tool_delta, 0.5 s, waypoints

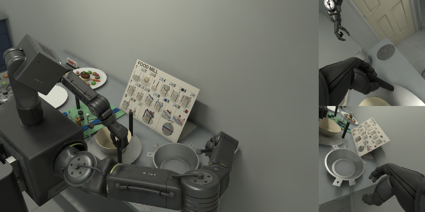R 237 853 798, 0 100 1, 2 -1 100, 40, tips 12 13 104, 20 65 105, 5 65 105, -9 34 56, -18 33 50. L -126 936 931, 1 100 0, -90 1 44, 12, tips 14 -26 105, 21 -52 105, 5 -51 106, -9 -36 47, -19 -35 43. Base. Camera 1063, 3 60 80, 100 -5 0

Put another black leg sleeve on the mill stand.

R500500500500500500501t500500500i500501500m500500500r500500500l501500499 L500500507500500500507t500504500i500496500m500496500r500500500l500500500 B500500500
